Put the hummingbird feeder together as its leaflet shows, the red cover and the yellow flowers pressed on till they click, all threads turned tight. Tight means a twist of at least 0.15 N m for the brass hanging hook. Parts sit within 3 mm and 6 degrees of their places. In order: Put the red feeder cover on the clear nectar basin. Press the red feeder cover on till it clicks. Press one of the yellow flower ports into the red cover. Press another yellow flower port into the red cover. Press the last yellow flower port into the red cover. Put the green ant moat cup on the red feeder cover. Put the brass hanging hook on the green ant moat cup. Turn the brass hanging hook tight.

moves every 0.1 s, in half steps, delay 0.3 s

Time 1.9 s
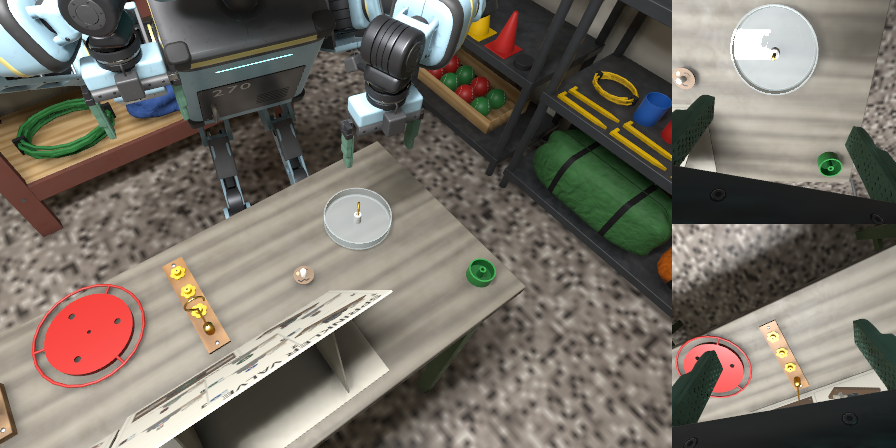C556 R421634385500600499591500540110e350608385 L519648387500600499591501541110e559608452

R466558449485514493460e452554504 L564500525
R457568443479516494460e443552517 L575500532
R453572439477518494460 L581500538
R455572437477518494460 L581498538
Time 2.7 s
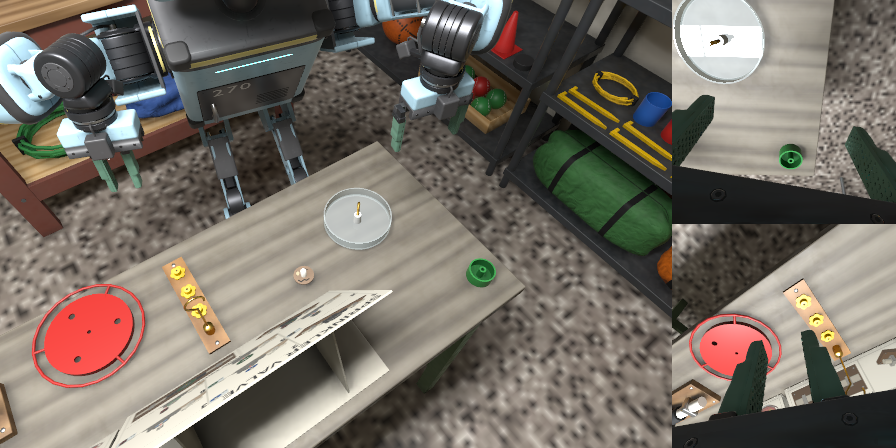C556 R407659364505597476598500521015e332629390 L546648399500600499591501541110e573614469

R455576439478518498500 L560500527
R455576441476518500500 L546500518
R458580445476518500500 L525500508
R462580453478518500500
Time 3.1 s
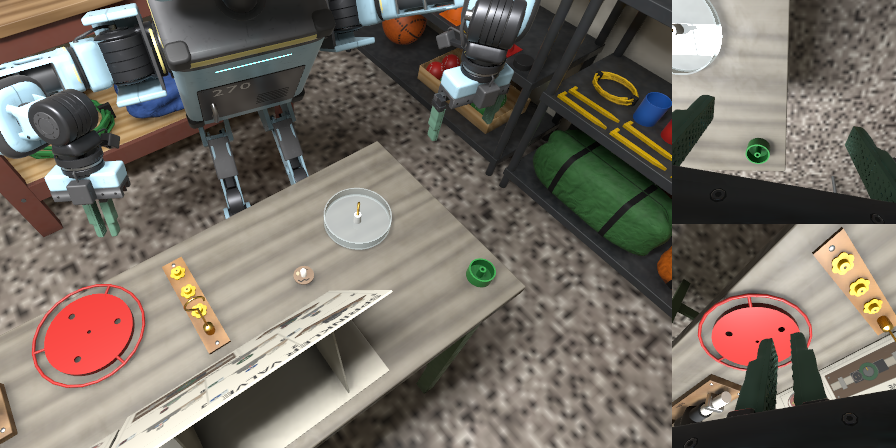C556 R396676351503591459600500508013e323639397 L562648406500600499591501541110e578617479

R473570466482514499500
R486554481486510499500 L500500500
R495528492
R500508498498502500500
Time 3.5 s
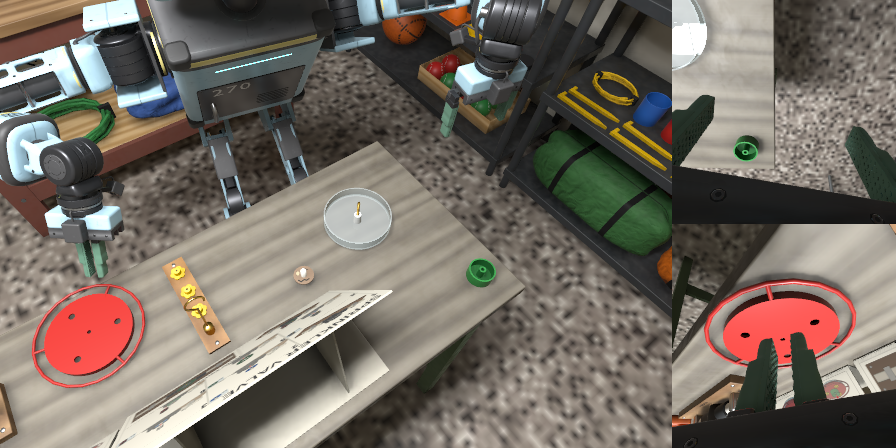C556 R388692341497584445600500496013e319645402 L565648407500600499591500541110e578617480

hold
hold
R500520502
R498538504
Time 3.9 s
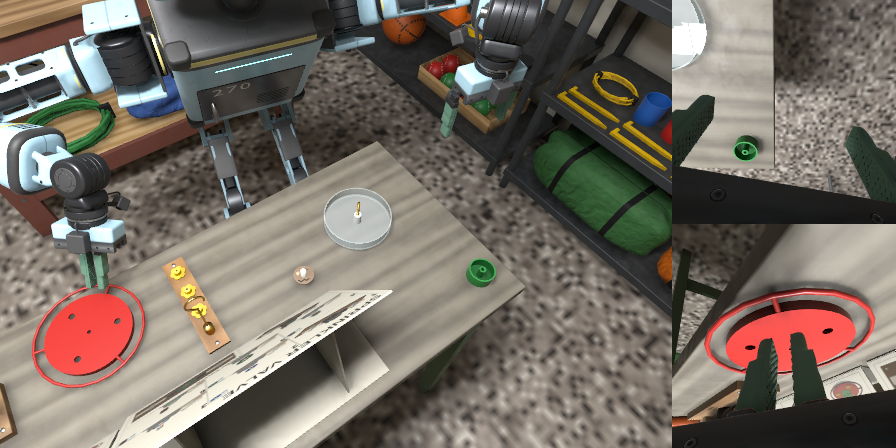C556 R388696340496582443600500493013e319646402 L565648407500600499591500541110e578617480

R498540504
R500532502
R500518500
R500506500
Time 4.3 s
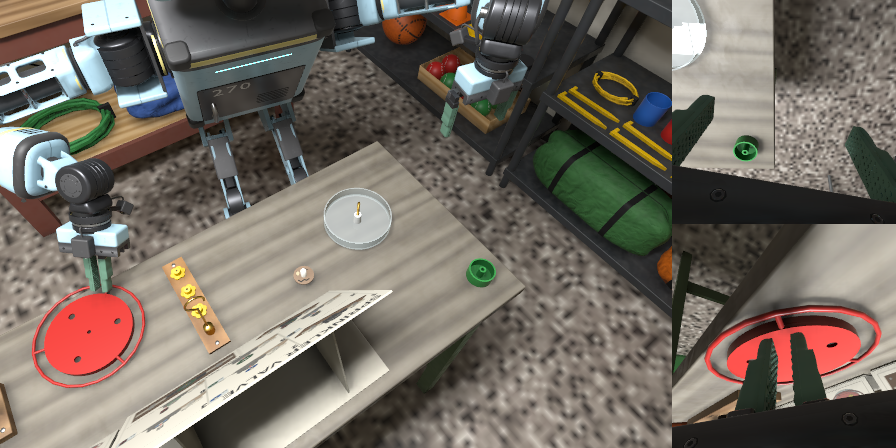C556 R387702341496582443600500493013e319647402 L565648407500600499591500541110e578617480

hold
R500500500500502500487
hold
hold
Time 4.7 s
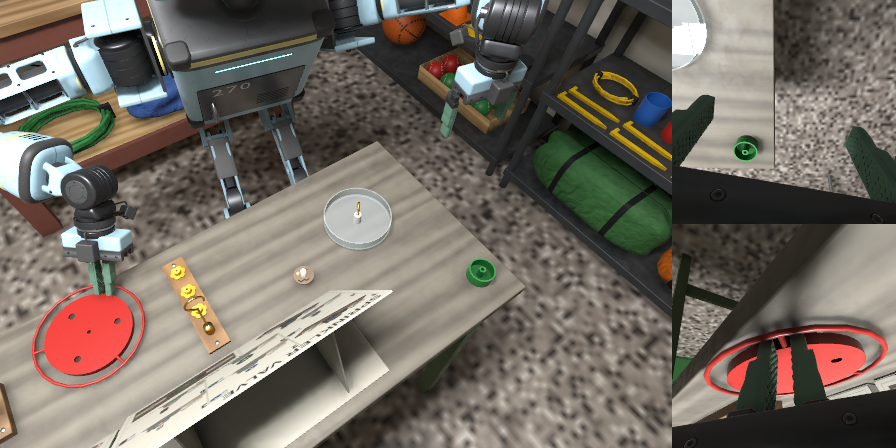C556 R387705341496582443600500493013e319647401 L565648407500600499591500541110e578617480

hold
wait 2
R500486500
R500468500500498500500
R504444502500488500500
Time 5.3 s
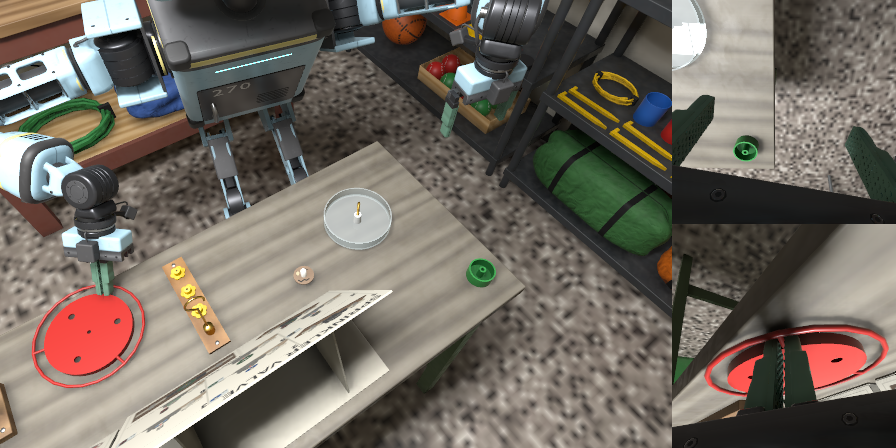C556 R387705341496582443600500492004e320647401 L565648407500600499591500541110e578617480

R508422503500480500500
R515408507500474500500
R523404510498470500500
R531402516498470500500
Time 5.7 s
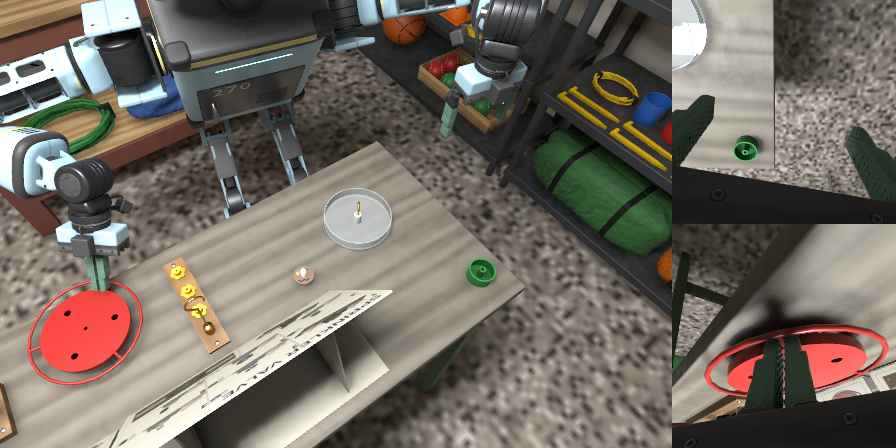C556 R388696341499582443600500498004e318646404 L565648407500600499591500541110e578617480

R540406521500470500500
R550412526500470500500e516470479 Le500502500
R561420531498470500500
R571428539498470500500
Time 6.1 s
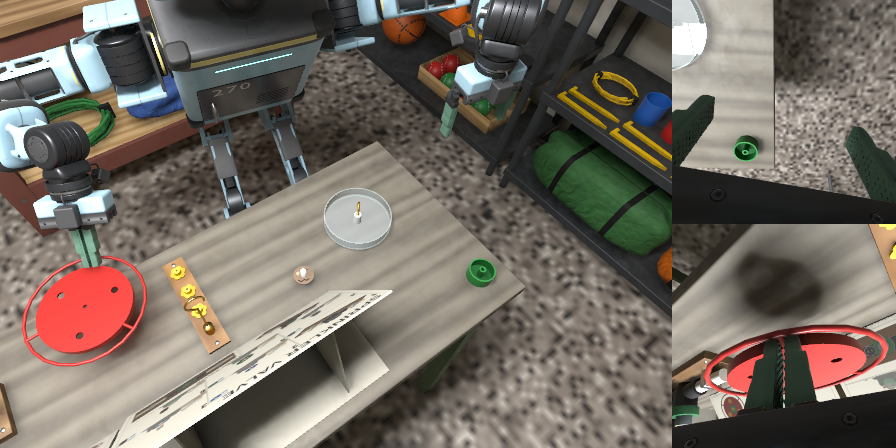C556 R393674344511582444598500520004e318643403 L565648407500600499591500541110e578617480

R578442544500470500500
R584458548500470500500
R588470549500470500500
R590482551500470498500
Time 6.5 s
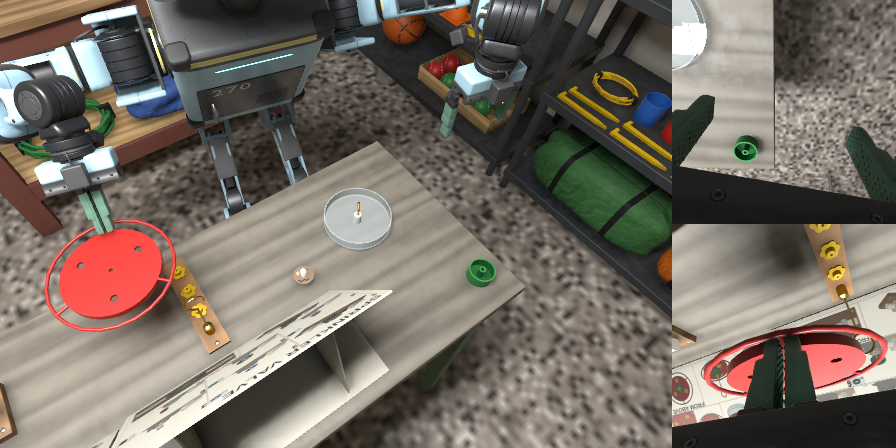C556 R408658351524582448591500542004e324635396 L565648407500600499591500541110e578617480

R592494553500470498500
R592504551500470500500
R594512549500470498500
R592518549500470498500
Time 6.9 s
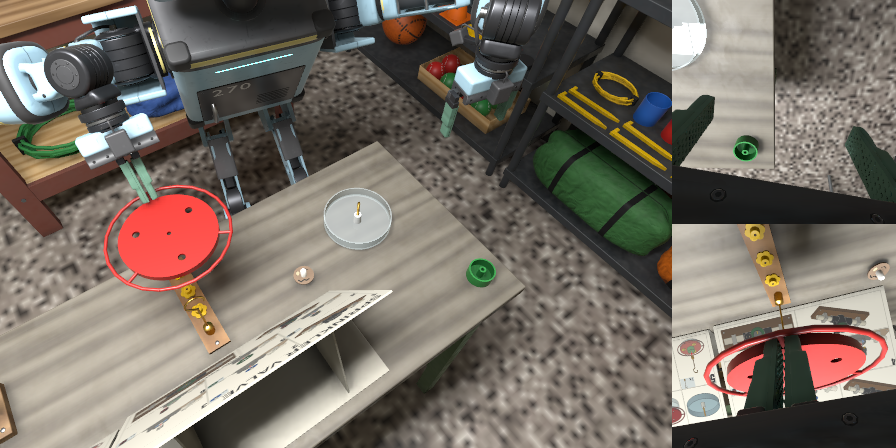C556 R427652363535582455579500562004e336628387 L565648407500600499591500541110e578617480

R592524547500470500500e569484462
R592530545500470498500e576490466
R590534543500470498500e576498468
R589538537500470498500
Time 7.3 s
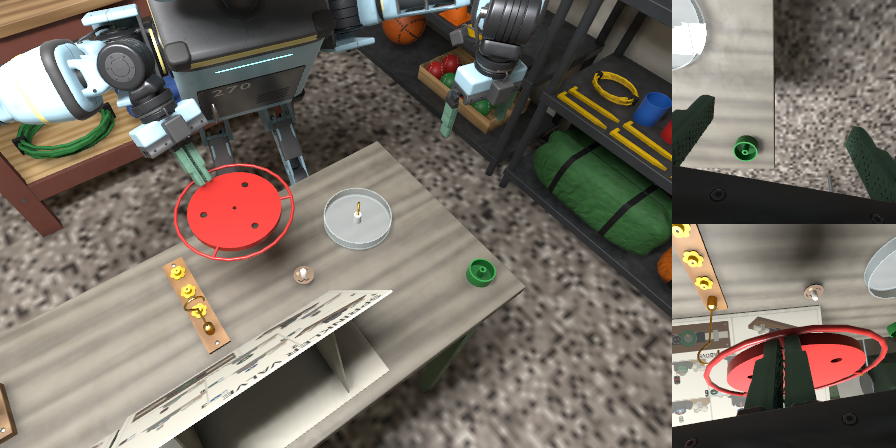C556 R448655374544582464562500578004e352624377 L565648407500600499591500541110e578617480

R589542535500470498500
R589546531500470500500
R586550527500470500500e577522480
R582556522500470498500
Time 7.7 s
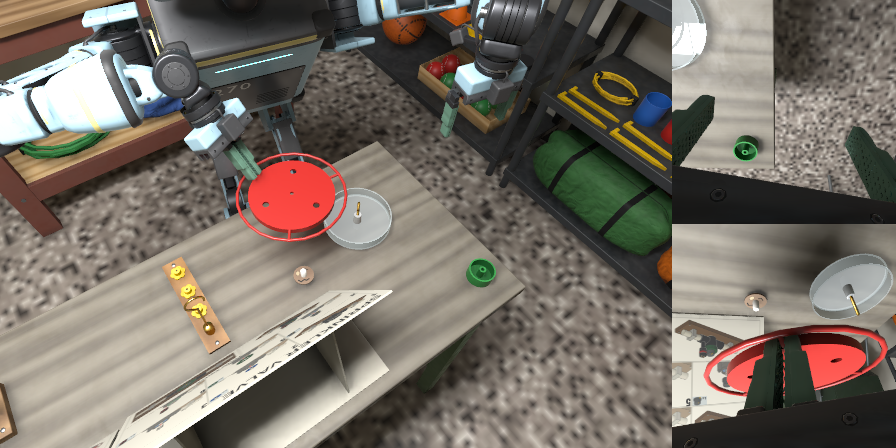C556 R468663383552582476543500591004e370625371 L565648407500600499591500541110e578617480

R574558516498472498500
R551556510498478498500
R530548504500484498500
R512528499500492498500
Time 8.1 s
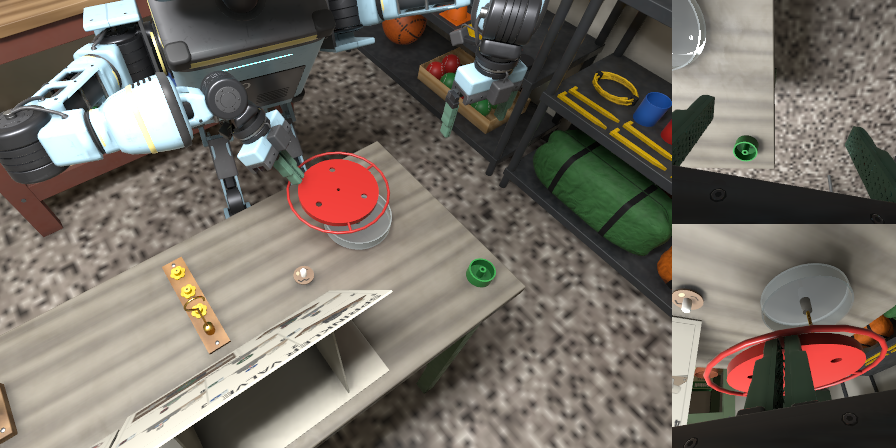C556 R486675389555583489521500598004e386631367 L565648407500600499591500541110e578617480

R502508498
hold
hold
R502512500502500500500
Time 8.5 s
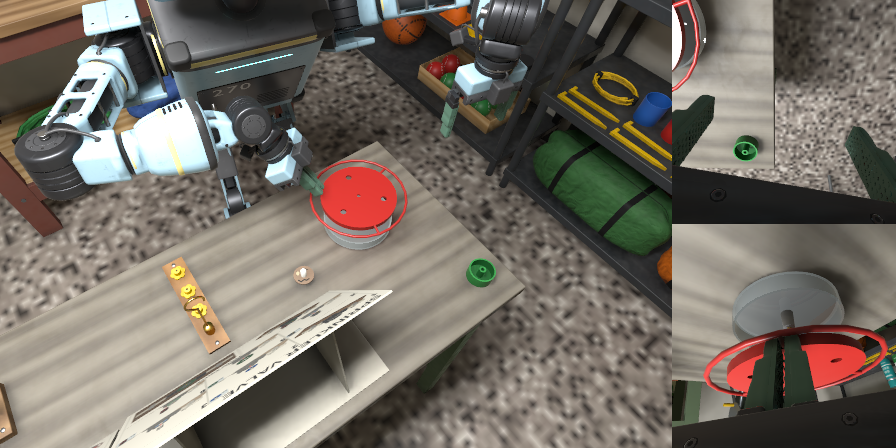C556 R492683391557582494510500599004e390636366 L565648407500600499591500541110e578617480

R502526500
R502532500502500498500
R500532500
R500538500
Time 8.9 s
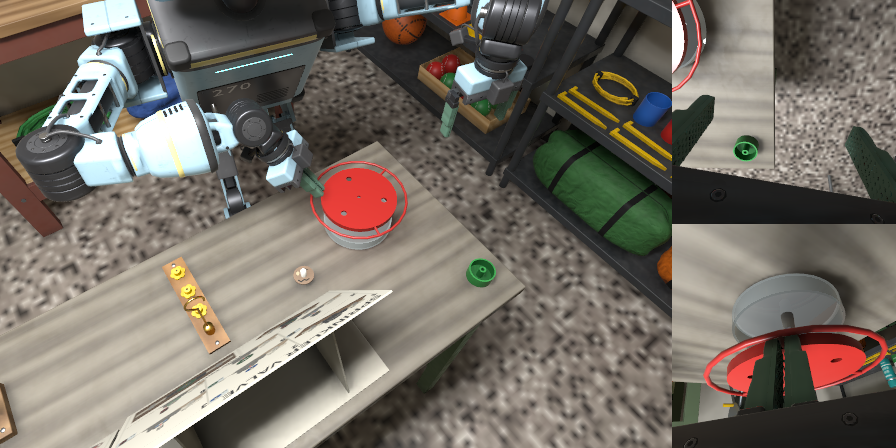C556 R493686391557582494510499599004e390638366 L565648407500600499591500541110e578617480

R500542500e504520500
R500542500e504516500
R500536498e502518500
R500520498
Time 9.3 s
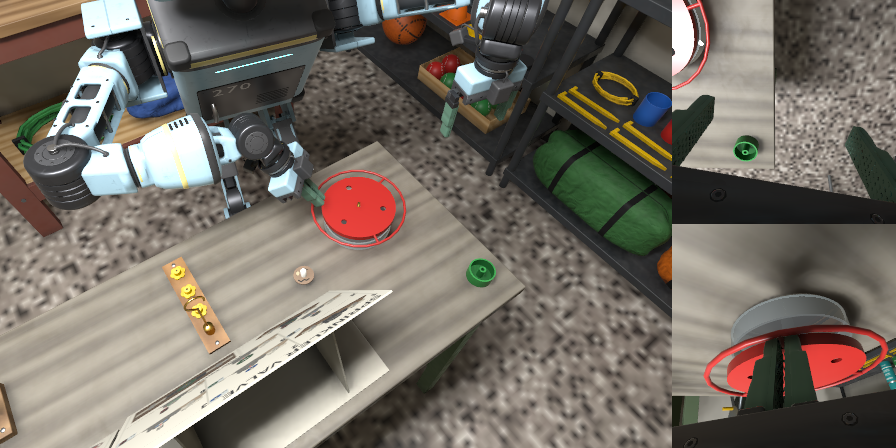C556 R493695391557582495511499599004e390643366 L565648407500600499591500541110e578617480

R500504500
hold
hold
R500502500500500500510
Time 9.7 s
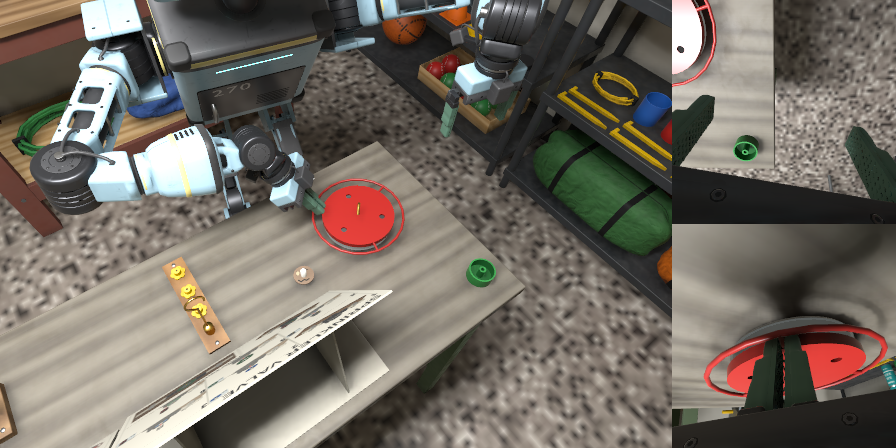C556 R493699391557582495511499599004e390645366 L565648407500600499591500541110e578618480

R500502500500500500509
hold
hold
R500498500
R500484500
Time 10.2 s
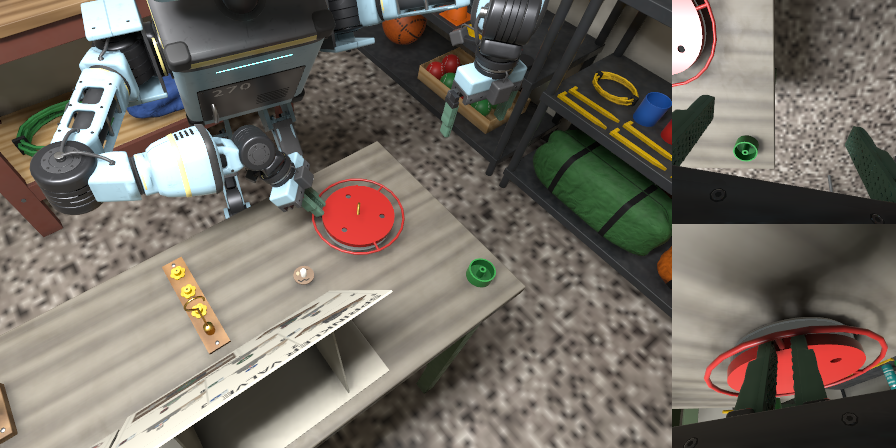C556 R493699391558582495511499599013e390646366 L565648407500600499591500541110e578618480

R504470500500500500513
R530468498
R558474493
R582488492
R588502491
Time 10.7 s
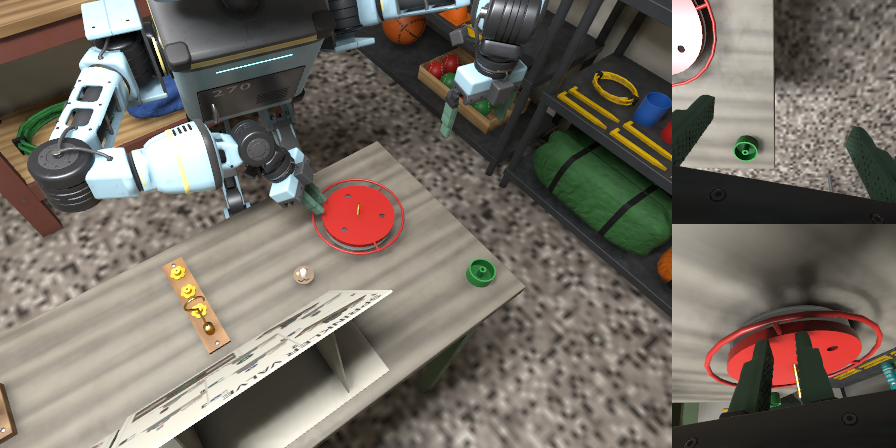C556 R495694390558582495511499599026e392643366 L565648407500600499591500541110e578618480

R570518495
R546528494
R520528496 L498500500
R504522500
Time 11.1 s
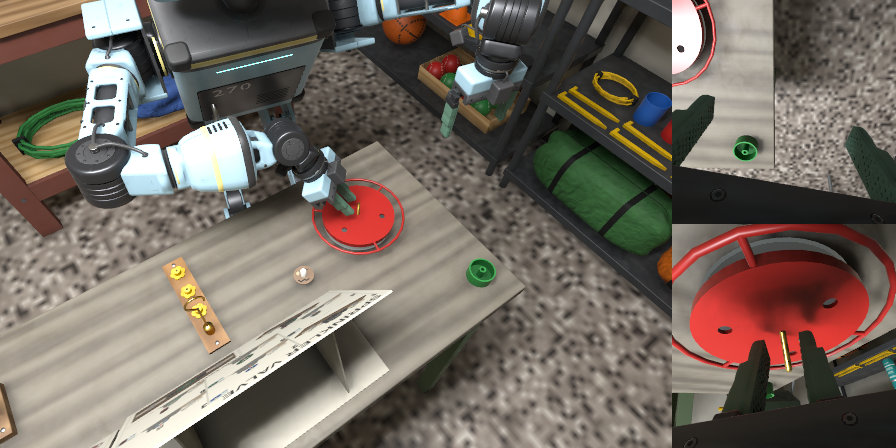C556 R512695389557582495511499599026e408644368 L565648407500600499591500541110e578618480

R498518500
R496526500500500502500
R496532500
R494536500
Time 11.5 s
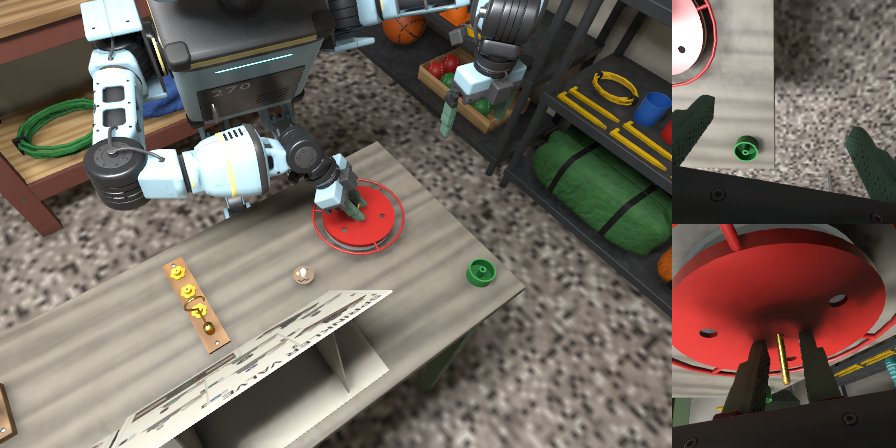C556 R515698388558581494510500599026e410646369 L565648407500600499591500541110e578618480

hold
R496536500
hold
hold
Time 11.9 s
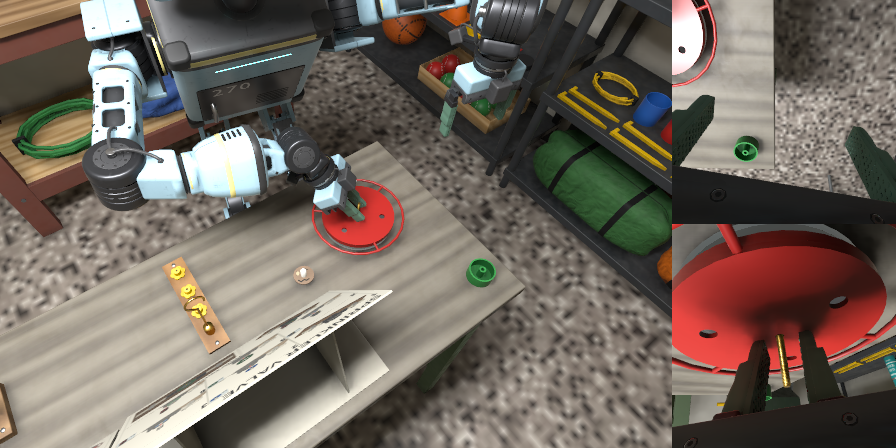C556 R515698388559580494510500599026e410646369 L565648407500600499591500541110e578618480

R498518500
R500502500
R500480500
R500458500
R500446500e500464502
R496444498e496458502
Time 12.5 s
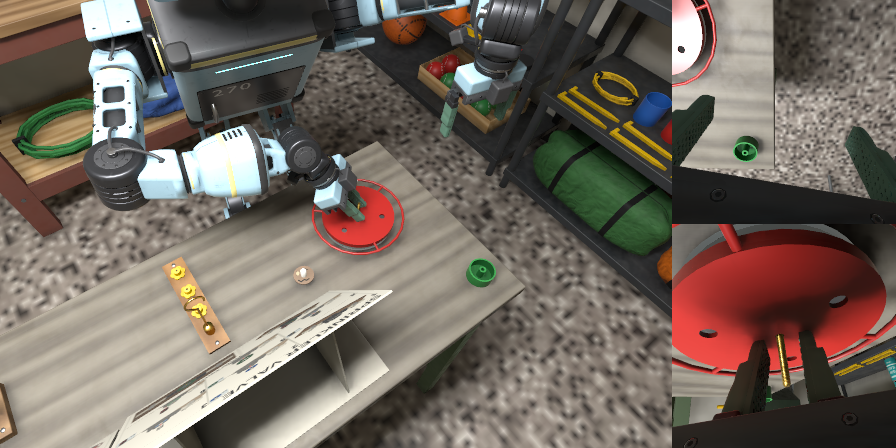C556 R515698388557582494511500599026e410645369 L565649407500600499591500541110e578618480

R473450490500506504500e482462499
R446460478501514508500
R423476470503520510500
R411488465503522512500
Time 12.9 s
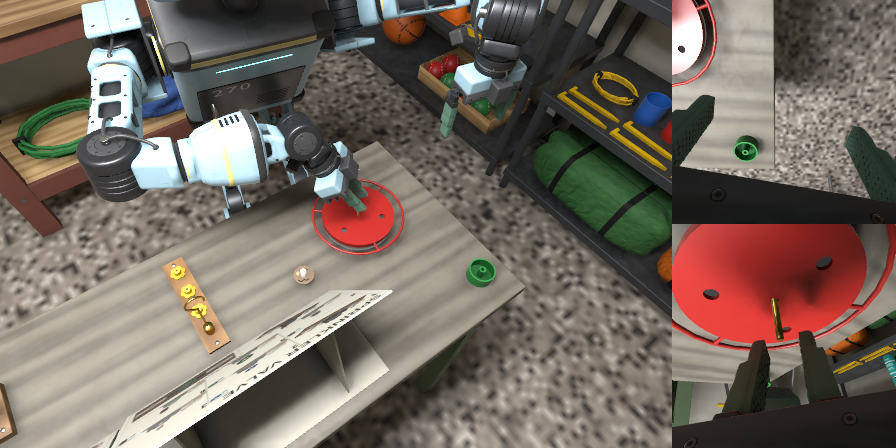C556 R514686388557582494511500599026e408637369 L565648407500600499591500541110e578617480

R405496461503522514500 L500500500
R403500462505522514500
R403504462505522512500
R405504461505522512500e424488506
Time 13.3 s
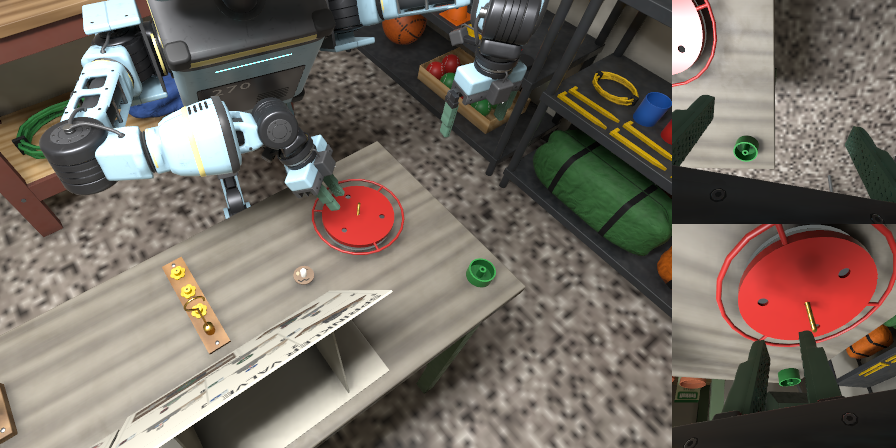C556 R499681382550586488524499597026e398633367 L565648407500600499591500541110e578617480

R403506463505522514500
R403506463505522514500
R403508463505522512500
R403510462507522511500
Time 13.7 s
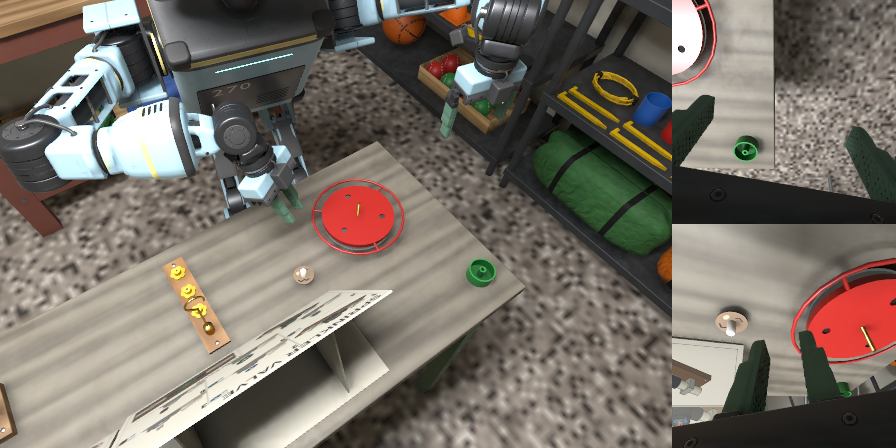C556 R475682372538591483542499591026e377631368 L565649407500600499591500541110e578618480

R405510463507520511500e427502522
R405512465507520509500
R405514465507522509500
R405518463509522511500
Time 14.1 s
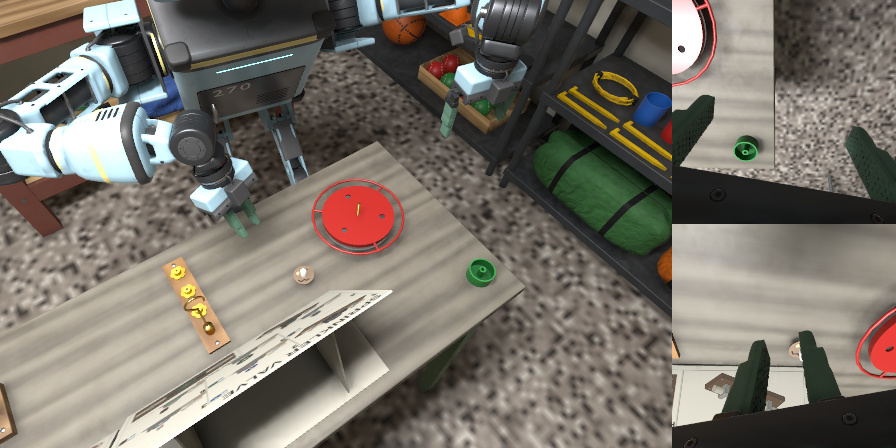C556 R456683365529594482555499583026e364633370 L565648407500600499591500541110e578618480

R411522465509522509500
R417530470509520509500
R438536479507518508500
R465538487504514506500e487508509
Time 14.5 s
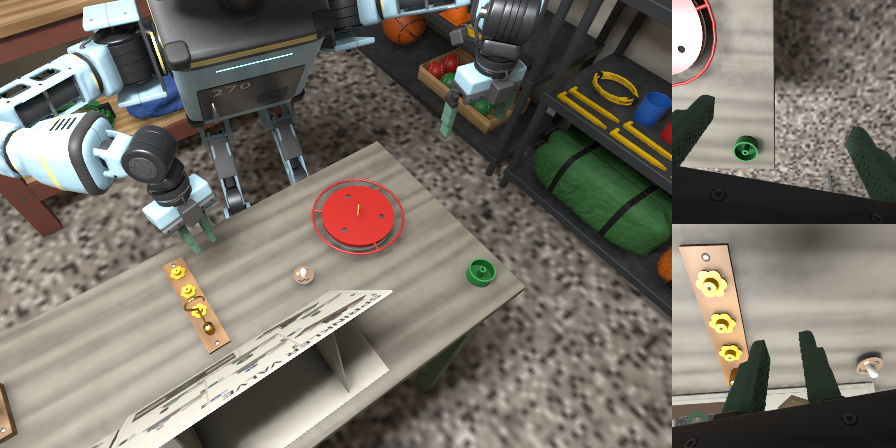C556 R435686357519597483568500573026e349635376 L565648407500600499591500541110e578617480

R485524493
hold
hold
hold
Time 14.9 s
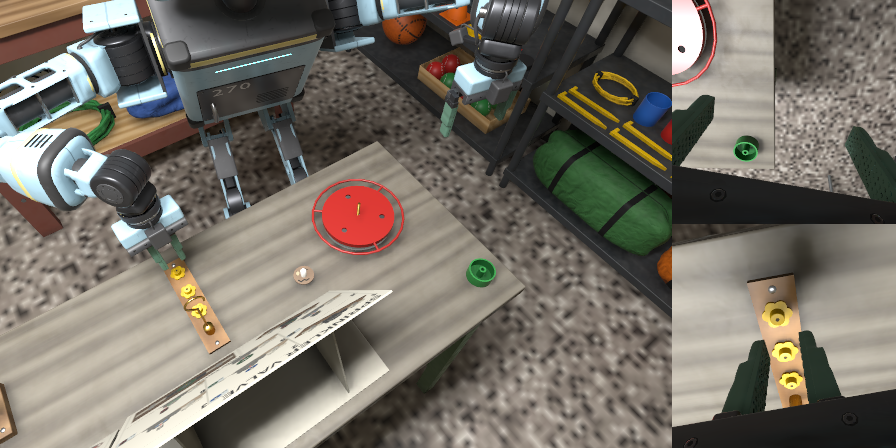C556 R421694352511598487577500563026e341638380 L565648407500600499591500541110e578617480

R498520502
R498540502
R498544502
R500536502
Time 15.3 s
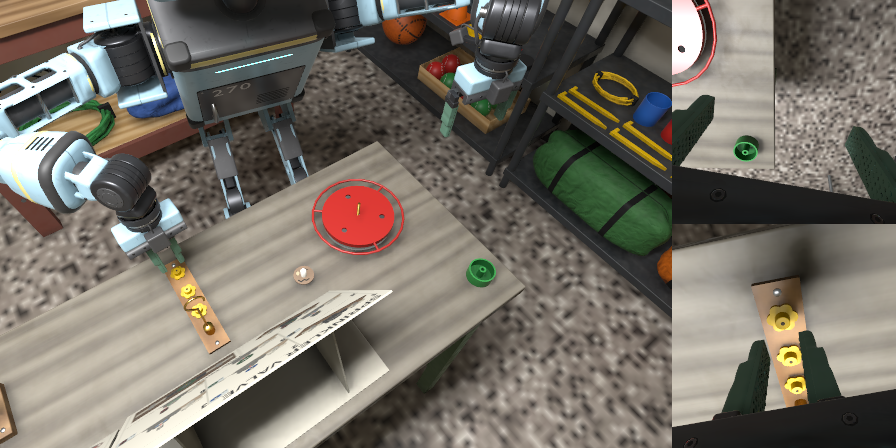C556 R421696352511598486578500563026e341639380 L565648407500600499591500541110e578618480

R500520500
hold
hold
R500500500500500500474
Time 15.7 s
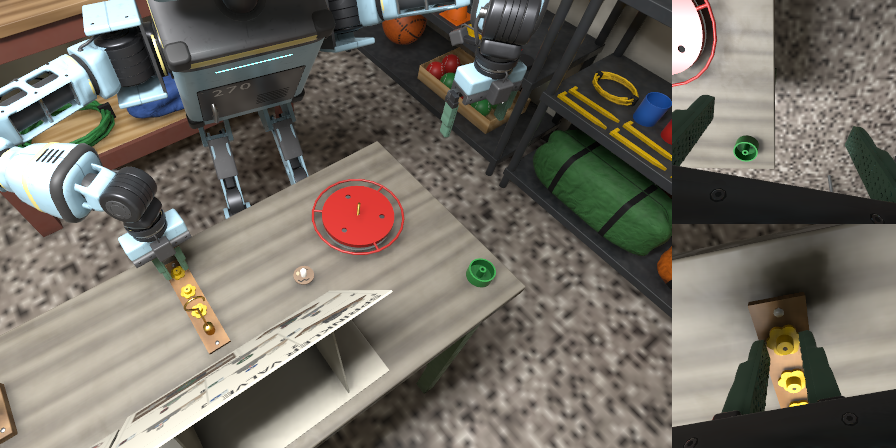C556 R421704352511598487578500563026e341642380 L565648407500600499591500541110e578618480

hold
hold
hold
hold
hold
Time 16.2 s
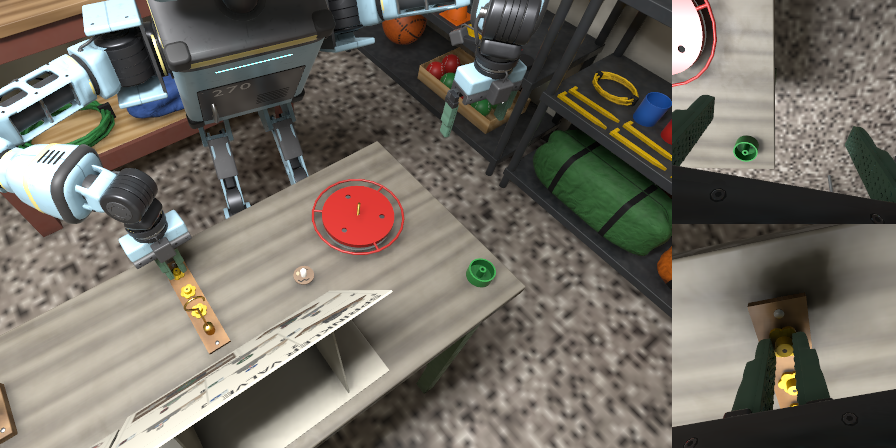C556 R421704352511598486578500563013e341642380 L565648407500600499591500541110e578618480

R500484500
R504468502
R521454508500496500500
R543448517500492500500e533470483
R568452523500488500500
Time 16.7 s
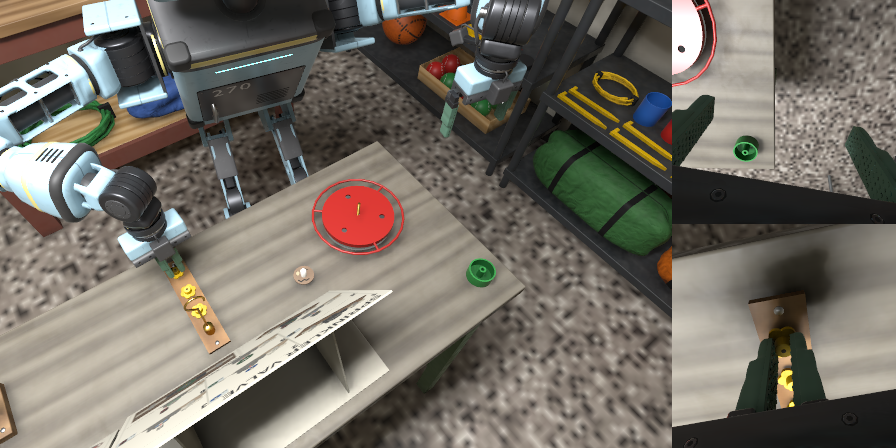C556 R421701352511598486578500563012e341642380 L565648407500600499591500541110e578618480

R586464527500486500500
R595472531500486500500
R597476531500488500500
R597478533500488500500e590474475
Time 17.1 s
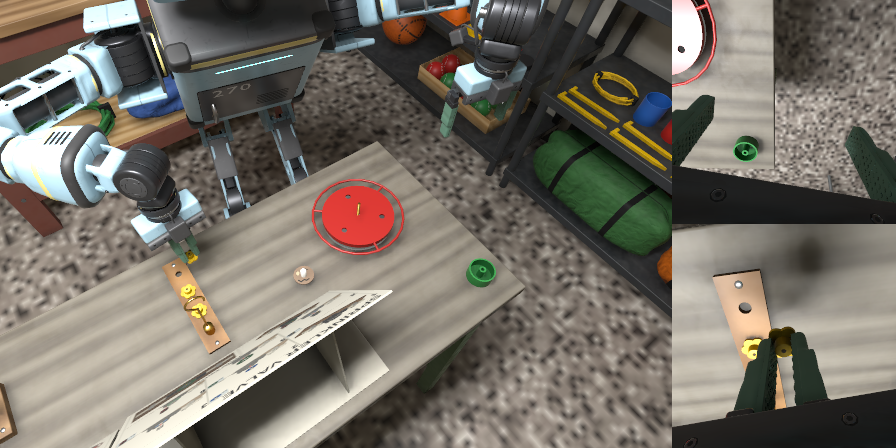C556 R432691356512598487573500568013e348636377 L565648407500600499591500541110e578618480

R597482533500486500500
R597484533500486500500
R597484533502488498500
R597486531500488498500
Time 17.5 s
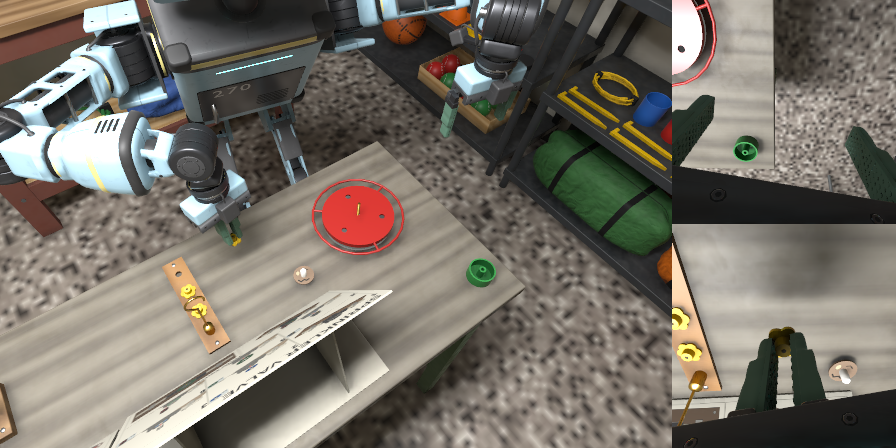C556 R456685364513599488565501576012e373630369 L565648407500600499591500541110e578618480

R597488533500486500500e596490502
R597490533500486500500e593490509
R599492532500486498500e593494515
R599494532500486498500e594496521
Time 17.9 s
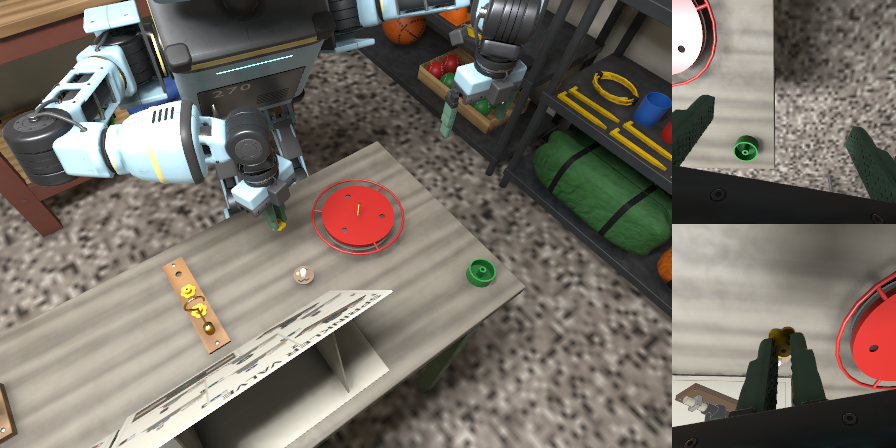C556 R478682371514599490557500582012e394628368 L565648407500600499591500541110e578618480

R599494532500486498500
R597500533500488498500
R597506531500488500500
R595512531498488500500
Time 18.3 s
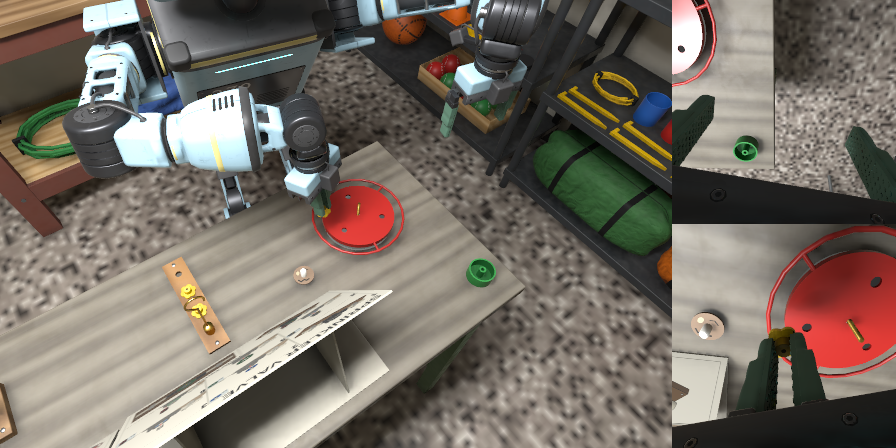C556 R500681378515599492548500588012e416627373 L565648407500600499591500541110e578617480

R589520529498488498500
R566530521500490498500
R539534511500492498500
R518524503
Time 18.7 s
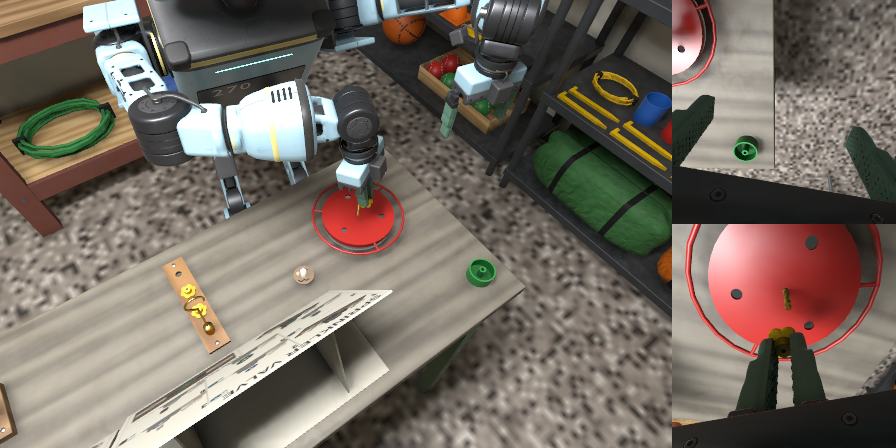C556 R521683385515599493539500592012e436631383 L565648407500600499591500541110e578617480

hold
hold
hold
R498518498
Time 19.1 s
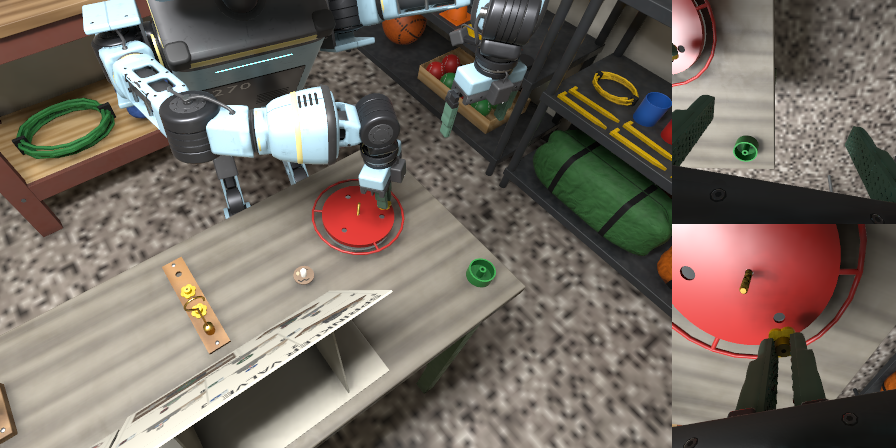C556 R526688387516598494536500593012e440634386 L565648407500600499591500541110e578617480

R498536494
R500536494
R502526498
R500522500
R500520500
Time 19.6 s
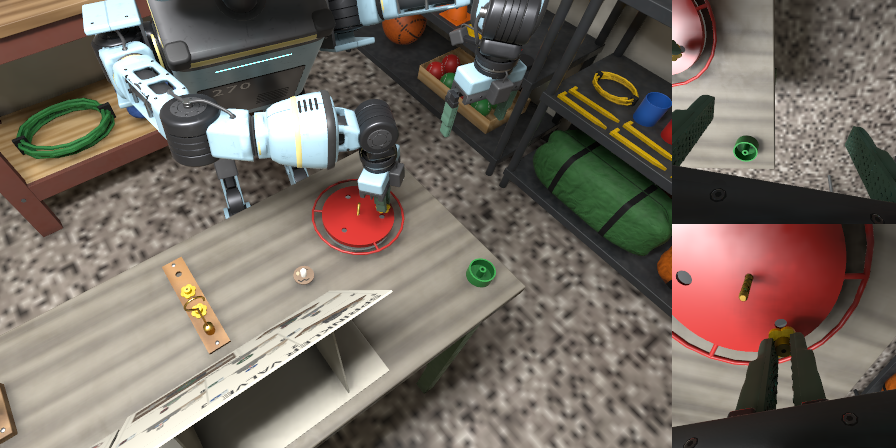C556 R526692387516598494536500593012e440636385 L565648407500600499591500541110e578617480

R500520500
R500520500
R500520500
R500526500
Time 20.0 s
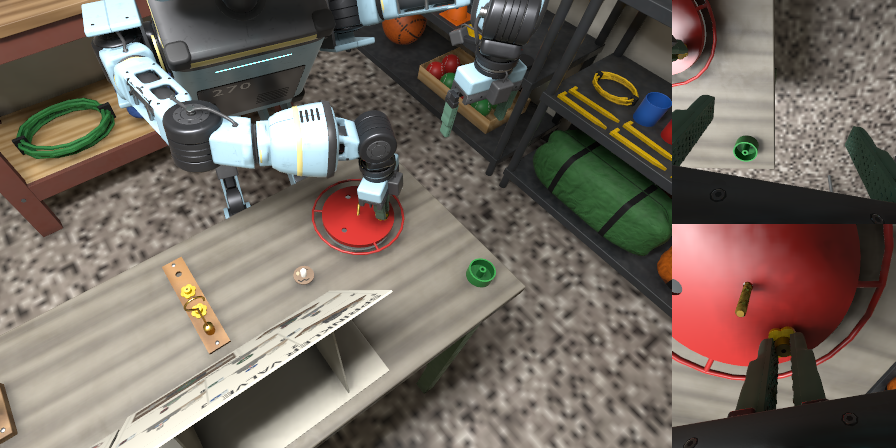C556 R526698386516598494536500593012e440639385 L565648407500600499591500541110e578617480

R500526500
hold
hold
R500518500
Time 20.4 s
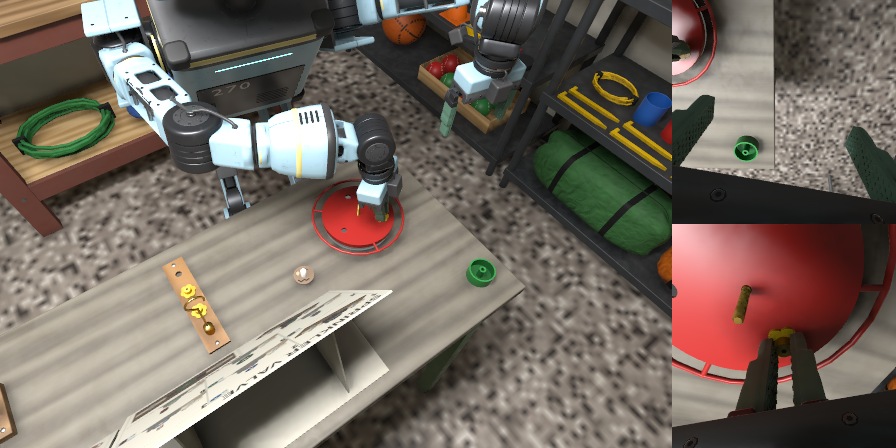C556 R526698386517598493536500593012e440640385 L565648407500600499591500541110e578617480

R500510500502500502514
R500508500
R500508500500500502500
R498508496
R498504496
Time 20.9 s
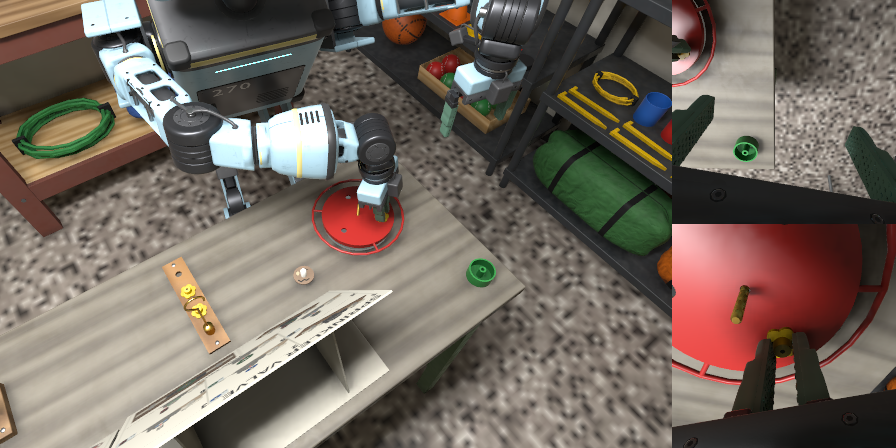C556 R526698387517598494536500593026e440640385 L565648407500600499591500541110e578617480

R498488496
R496468496
R485446493500504500500
R467436487500508500500
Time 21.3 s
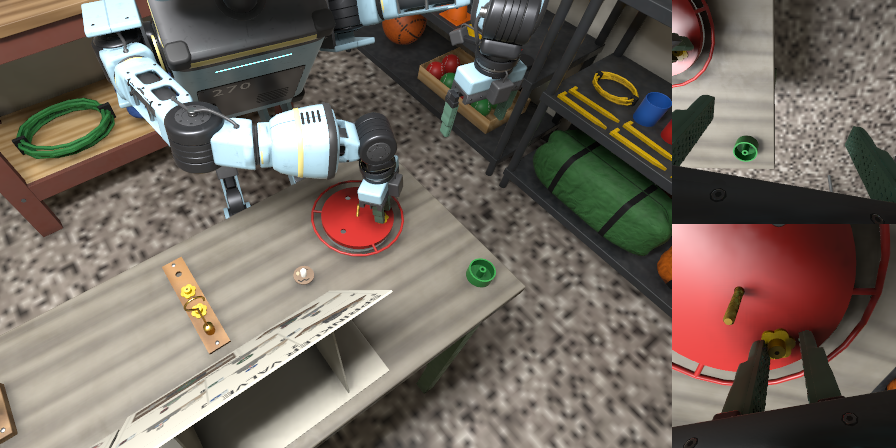C556 R526697386516599494536500593026e440639385 L565648407500600499591500541110e578617480

R442442476500512500500e445456470
R423458466500514500500
R412474459500514500500
R406484457502512500500
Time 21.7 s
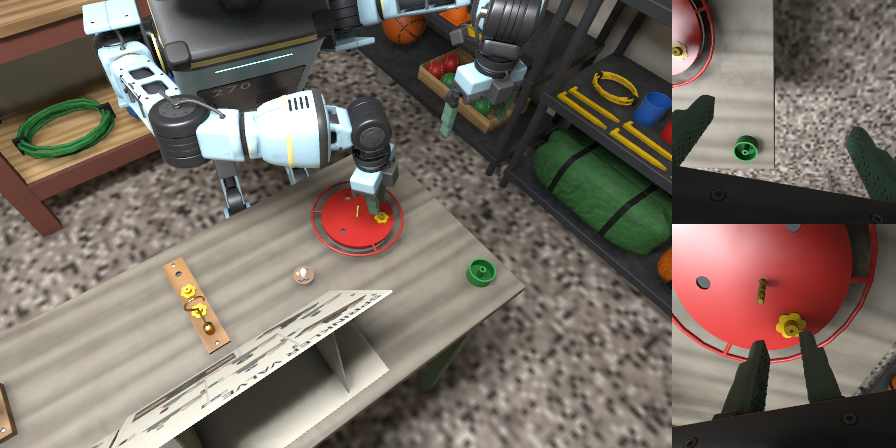C556 R521686384516598493540500592026e437634383 L565648407500600499591500541110e578617480

R405492459502512502500
R407498459500514502500
R406502457500514502500
R406504457500514502500e406500483
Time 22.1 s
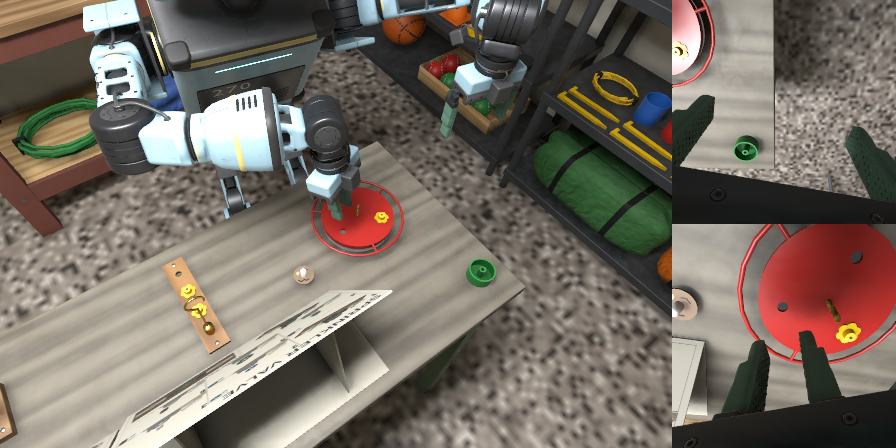C556 R501681375516598491549500587026e419628374 L565648407500600499591500541110e578617480

R406508457500512500500e409502489
R406508457500512500500e411502495
R406510457500514502500
R409512459500514502500
